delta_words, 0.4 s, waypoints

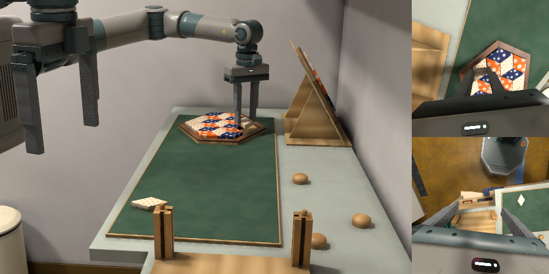R -215 236 724, 0 100 0, 37 0 93, 128. L 120 437 1462, 0 100 1, -92 0 -40, 40. Base. Camera 500, 0 32 95, 100 0 0

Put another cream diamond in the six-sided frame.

R right 0 L left 1 down 11 away 2 close 10
